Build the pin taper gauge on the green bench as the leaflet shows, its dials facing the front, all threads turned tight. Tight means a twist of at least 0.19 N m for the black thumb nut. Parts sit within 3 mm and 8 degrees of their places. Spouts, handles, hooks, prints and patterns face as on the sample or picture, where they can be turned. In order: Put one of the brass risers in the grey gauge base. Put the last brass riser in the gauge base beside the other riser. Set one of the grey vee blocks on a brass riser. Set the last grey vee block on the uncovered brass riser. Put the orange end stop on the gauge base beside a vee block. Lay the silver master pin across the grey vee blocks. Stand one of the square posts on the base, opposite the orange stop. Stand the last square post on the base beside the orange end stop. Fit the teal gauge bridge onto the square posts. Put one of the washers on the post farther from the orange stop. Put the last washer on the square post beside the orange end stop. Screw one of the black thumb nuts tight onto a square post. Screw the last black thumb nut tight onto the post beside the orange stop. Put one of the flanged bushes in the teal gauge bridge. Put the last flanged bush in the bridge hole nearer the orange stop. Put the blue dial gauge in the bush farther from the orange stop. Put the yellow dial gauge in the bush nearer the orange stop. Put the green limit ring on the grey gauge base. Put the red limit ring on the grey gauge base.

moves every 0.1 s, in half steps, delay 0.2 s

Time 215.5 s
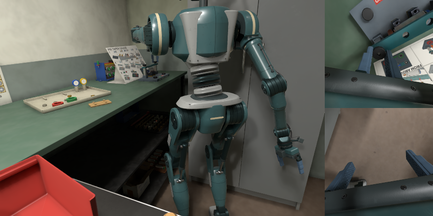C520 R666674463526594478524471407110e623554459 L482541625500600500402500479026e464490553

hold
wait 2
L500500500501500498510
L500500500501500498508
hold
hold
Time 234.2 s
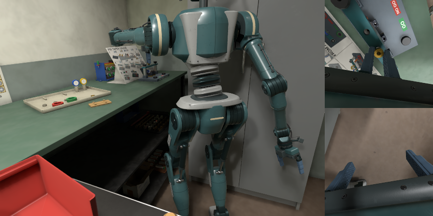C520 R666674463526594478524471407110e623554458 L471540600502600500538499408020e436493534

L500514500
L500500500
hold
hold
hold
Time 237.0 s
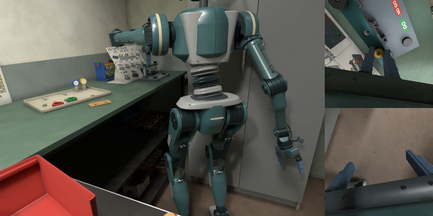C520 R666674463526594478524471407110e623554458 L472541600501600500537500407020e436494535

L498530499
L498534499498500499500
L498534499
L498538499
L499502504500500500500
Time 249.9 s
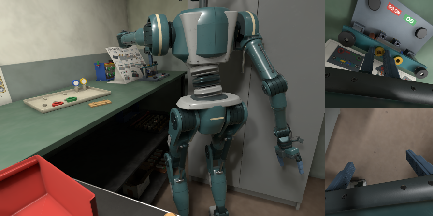C520 R666674463526594478524471407110e624554458 L475543611502600499487499401020e445496543

hold
L500498500
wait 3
L500498500500500500510
L500498500500500500509
hold
hold
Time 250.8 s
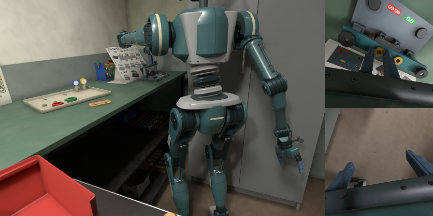C520 R666673463526594478524471407110e624554458 L475543611502600499487499401027e445496543

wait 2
L499486497
L492470493499498502500
L475466471499492502500
L456472448500486500497
L441482432500482500500
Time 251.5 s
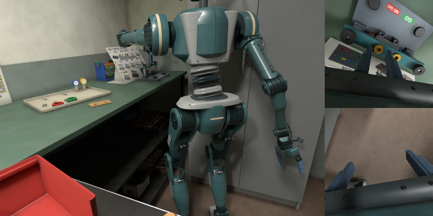C520 R666674463526594478524471407110e624554458 L473538608501600499489499401029e442494541

L435490425498480499500
L432498422498478499500
L432502422500478500500e440500418
L429506423500478500500e447498415
L428504427498478499500
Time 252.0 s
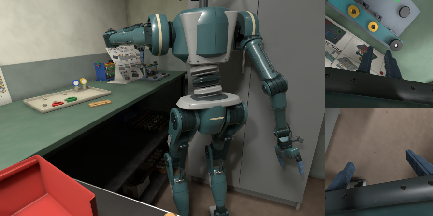C520 R666674463526594478524471407110e624554458 L455535588501600500509500400026e425495521

L427504429498478499500
L424504430498478499500
L424506432500480500500
L423504433499480502500
L421504433499478502500
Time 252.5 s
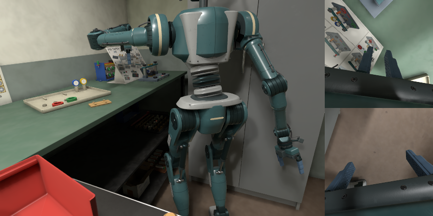C520 R666673463526594478524471407110e624554458 L435536568501600500529500404026e415495497

L420504435498478499500
L420504436498478499500
L419504438500478500500
L416504439500478500500
L416504441499480502500
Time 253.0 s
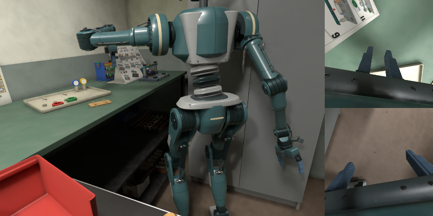C520 R666673463526594478524471407110e624554458 L415537552501600500546499411026e413494476

L415504443499480502500
L414504445500478500500
L413504447500478500500
L413506449499478502500
L412510451499478502500
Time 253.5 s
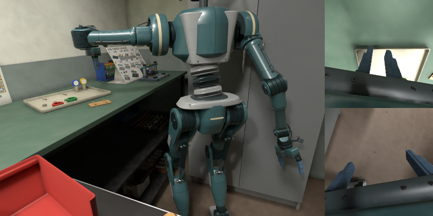C520 R666674463526594478524471407110e624554458 L389538534501600500565499424026e414493465

L414514451500480500500
L428520459500484500500
L445526470499486502500
L469524486
L491518496
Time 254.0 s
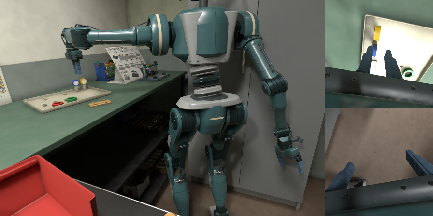C520 R666674463526594478524471407110e624554458 L369543522500600500577500436026e415492463

L500508500500500500500
hold
L500500500
hold
L502502501
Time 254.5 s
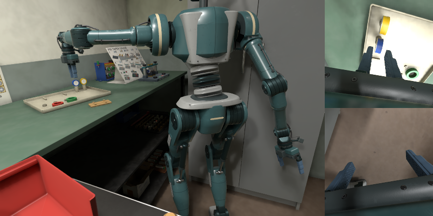C520 R666674463526594478524471407110e624554458 L367545522500600500577500437026e415493464

L502514501
L501528503500502500500
L499536502
L499538502
L500530500
L502516501
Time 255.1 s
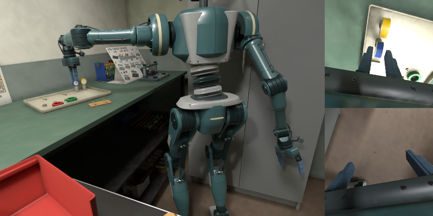C520 R666674463526594478524471407110e624554458 L368552522500600499577500436026e415493464

L500506500
hold
hold
L500500500500500500482
hold
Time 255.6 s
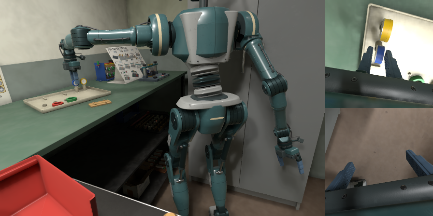C520 R666674463526594478524471407110e624554458 L368554522500600500577500436026e415493464

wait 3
L500500500500500500494
hold
hold
L500484500
L500464500
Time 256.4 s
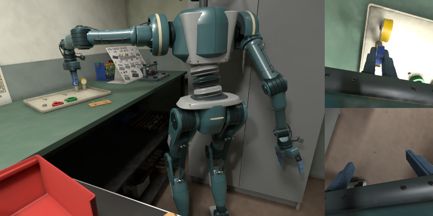C520 R666674463526594478524471407110e624554458 L368554522500600500577500436013e415493464

L504438501
L509420506
L529420520500496500500
L552430537
L570448553500496500500
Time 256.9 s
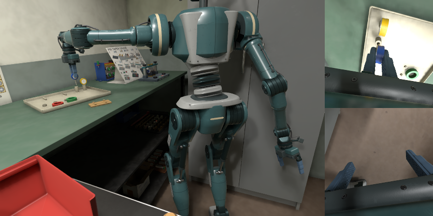C520 R666673463526594478524471407110e624554458 L369540523500600500577500436013e415492464

L578466558500494500500
L584478561500492500500
L585486563500492500500
L585490563501494498500
L585492563501494498500
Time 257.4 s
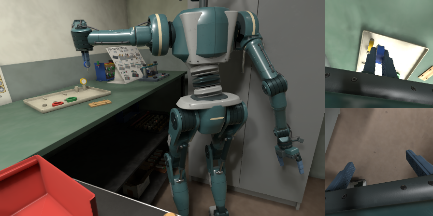C520 R666673463526594478524471407110e624554458 L389529538499600500581500441013e413493471

L585492563500492500500
L585492563500492500500
L585494563500494500500e502502565
L585494563501494498500e504498566
L583492562501494498500
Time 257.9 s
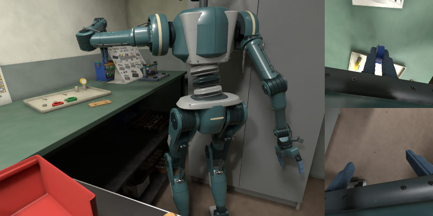C520 R666673463526594478524471407110e624554458 L415527557500600500585500447013e413495487

L583492562500494500500
L585492563500494500500
Re502500501 L585492563500492500500e524486576
L585492563500492500500e529468569
L585492563502494501500e534474573
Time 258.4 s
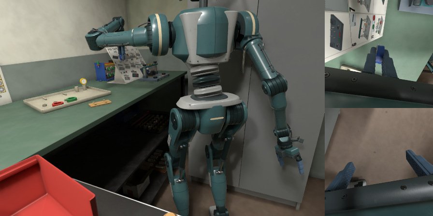C520 R666673463526594478524471407110e624554458 L436525573500600499587500452013e418494508

L585492563501494498500e541474572
Re498502499 L585496563501494498500e546472569
L583498562502494501500e550482569
L581502562502494501500
L565518549500494500500
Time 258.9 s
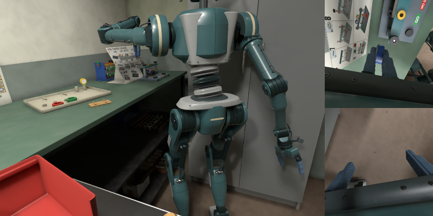C520 R666673463526594478524471407110e624554458 L459523591500600499590500457013e430487527

L545526533
L522522515501498498500
L507512505
hold
hold
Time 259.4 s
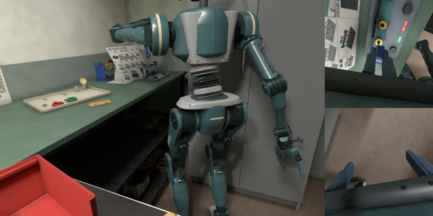C520 R666674463526594478524471407110e624554458 L472528600500600499592499461013e437489536

hold
L498500499
L497502501
L499506502
L500510500
L500512500
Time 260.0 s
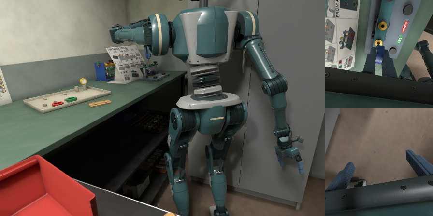C520 R666673463526594478524471407110e624554458 L471529601501600500592499461013e437489536

L500510500
L500510500
L500512500
L500514500
L500514500
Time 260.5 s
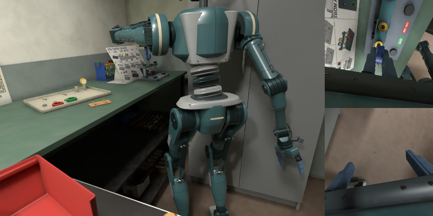C520 R666674463526594478524471407110e624554458 L471531600500600500592499461013e437490536

L500514500
L500512500
L500512500
L500512500
L500512500
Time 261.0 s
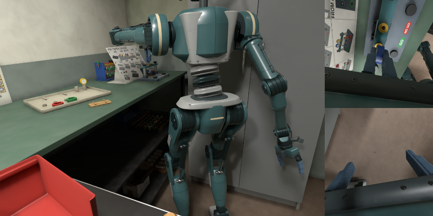C520 R666674463526594478524471407110e624554458 L471535600500600500592499461013e437492535

L500512500
L500512500
L500514500
L500514500
L500520500
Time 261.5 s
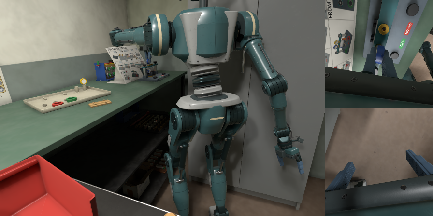C520 R666674463526594478524471407110e624554458 L471537600500600500592500461013e436493535

L499524502
L499502502500500500500
hold
hold
hold
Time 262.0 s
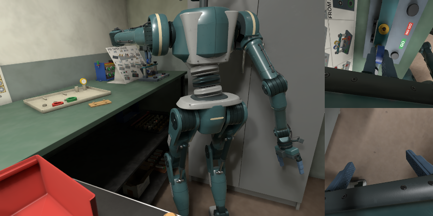C520 R666674463526594478524471407110e624554458 L471537600500600500592500461013e436493535

hold
hold
hold
L500500500
L500498500
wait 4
L500496500
hold
hold
hold
L499502502
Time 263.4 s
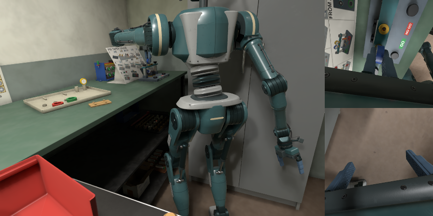C520 R666673463526594478524471407110e624554458 L471537600500600500592500461013e436493535

L499506502
L502512501
L500514500
L500518500
L500522500
L499500502
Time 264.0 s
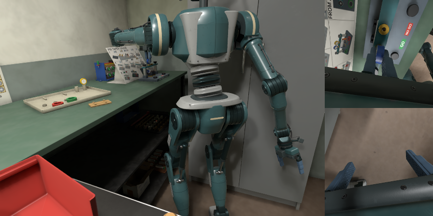C520 R666674463526594478524471407110e624554458 L471537600500600501592500461013e436494535

hold
hold
hold
hold
hold
L500502500500500500510
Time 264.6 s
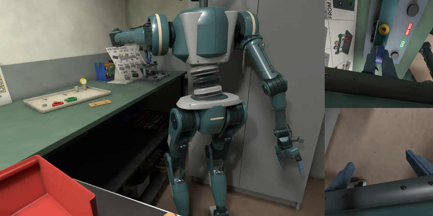C520 R666673463526594478524471407110e624554458 L471537600500600500592500461013e436494535

L500502500500500500509
hold
hold
hold
hold
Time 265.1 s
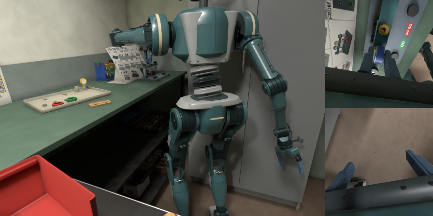C520 R666674463526594478524471407110e624554458 L471538600500600500592500461022e436494535

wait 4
L500484500
L499466497
L487450484500502500500
L471448469500504500504
L448464447500506500500
L431488428498506499500
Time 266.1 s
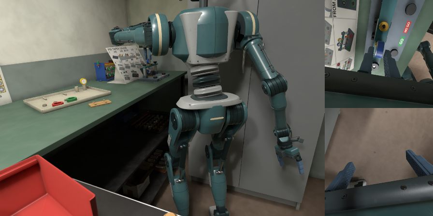C520 R666674463526594478524471407110e624554458 L468528597500600500591500460023e434490533

L424504421498506499500
L422510420500508500500e445504410
L423514423499508502500
L421514426500508500500
L417514431498508499500
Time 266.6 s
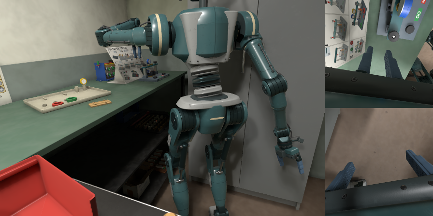C520 R666673463526594478524471407110e624554458 L450528579500600500589500454026e419492510

L415514432498508499500
L414516434498508499500
L411514435500508500500
L408514438499506502500
L409514443499506502500
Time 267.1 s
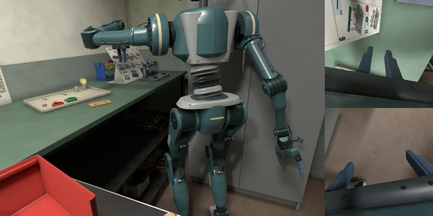C520 R666674463526594478524471407110e624554458 L428532560501600500585499447026e413494486

L408514445500508500500
L407514447500508500500
L404516450500508500500
L402516453500508500500
L403520456499508502500
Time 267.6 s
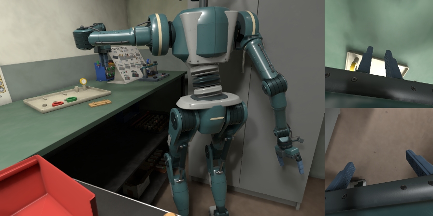C520 R666674463526594478524471407110e624554458 L402535544501600500581500442026e414493470

L406524459499508502500
L421528465500506500500
L440532472500504500500
L467526485
L489518496
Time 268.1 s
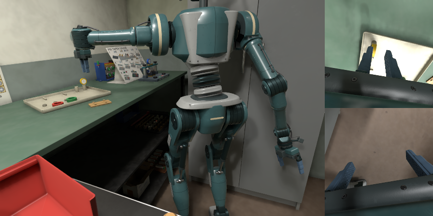C520 R666673463526594478524471407110e624554458 L378542532501600500577499437026e414493467

L499508502
hold
hold
hold
L502514501
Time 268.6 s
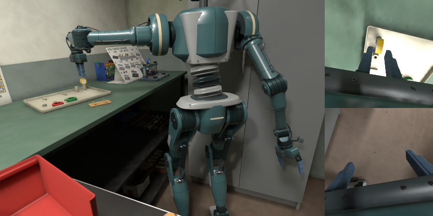C520 R666674463526594478524471407110e624554458 L375545531500600500577500436026e414493467

L502528501
L501538498
L501538498
L500528500
L499514502
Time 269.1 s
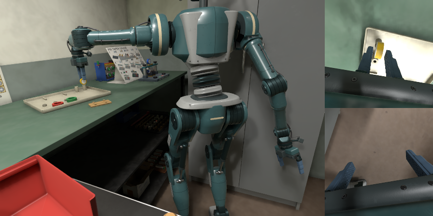C520 R666674463526594478524471407110e624554458 L375552531500600500577500436026e414494467

L499506502
hold
hold
L500500500500500500482
hold
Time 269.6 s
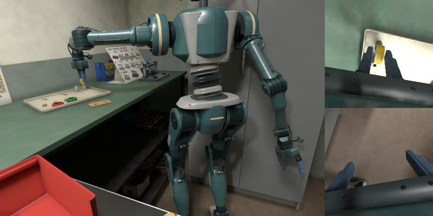C520 R666674463526594478524471407110e624554458 L375554531500600500577500436026e414494467

hold
hold
hold
L501500498500500500494
hold
hold
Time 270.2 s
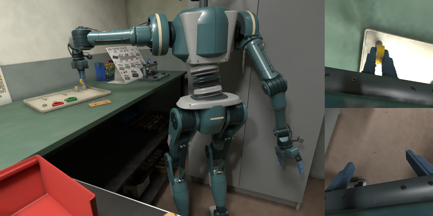C520 R666674463526594478524471407110e624554458 L375554531500600500577500436013e414494467

hold
L500484500
L502464501
L509440506
L522426511
L550434526498498499500
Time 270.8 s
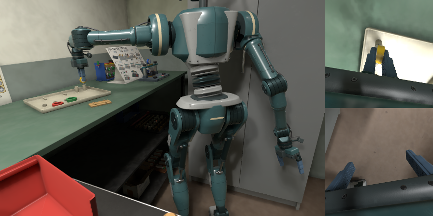C520 R666673463526594478524471407110e624554458 L376549531500600500577500436013e414493467

L575450540498494499500
L588462545500492500500
L591468546500494500500
L593474549500494500500
Re500500500 L591478553500492500500e497496542
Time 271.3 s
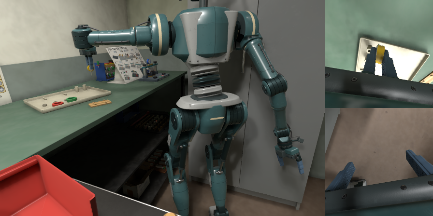C520 R666673463526594478524471407110e624554458 L393534540500600500580500440013e413493471

L590478556501492498500
L587476558501494498500
L587478558500494500500
L586478561500494500500
L585476563500492500500
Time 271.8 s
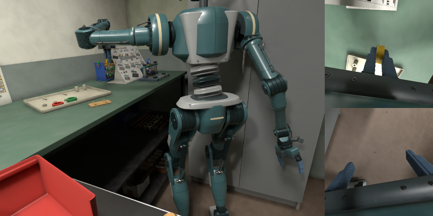C520 R666673463526594478524471407110e624554458 L417528556500600500583500445013e413492486

L584476565500492500500
L582476566500494500500
L581476568501494498500e529482580
L578478569501492498500e535470580
L577476571502492501500e542464579
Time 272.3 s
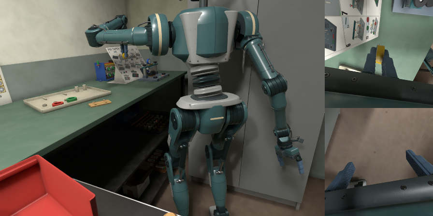C520 R666673463526594478524471407110e624554458 L440522573500600499587499450013e419490509

L576478575502494501500e549460577
L573480576500494500500e557462574
L571484577500494500500
L572494580502494501500
L567516576503494499500
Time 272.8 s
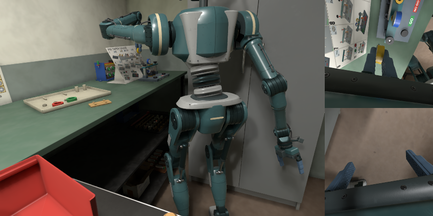C520 R666674463526594478524471407110e624554458 L461516594500600499590499456013e433480530

L559538568503494499500
L538554547
L517558522500498500500
L504542506
L499520502
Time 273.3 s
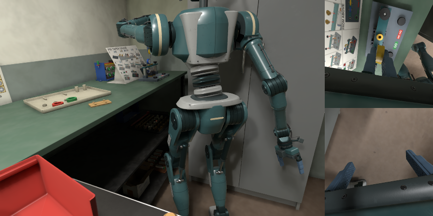C520 R666674463526594478524471407110e624554458 L476526611500600499592499460013e447484543

L500508500
hold
hold
hold
hold
